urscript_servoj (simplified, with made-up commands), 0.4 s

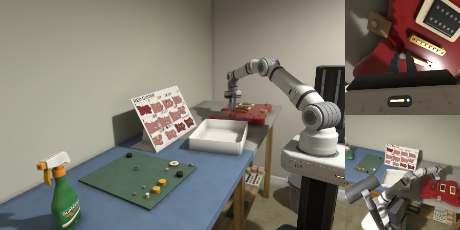R joints 122 56 52 0 71 -162, -316 -610 78, 0 0 -100, -64 76 0, 16. Torso joints 513. Base. Camera 1204 181 501, -71 -65 -26, -66 75 -5
servoj([2.1222, 0.9843, 0.9136, -0.0016, 1.2461, -2.8226])
rq_move(217)
set_torso([0.513])
set_base([0.000, 0.000, 0.0000])

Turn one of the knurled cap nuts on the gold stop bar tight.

servoj([2.1232, 0.9847, 0.9134, 0.0002, 1.2465, -2.2825])
rq_move(227)
set_base([0.000, 0.000, 0.0001])
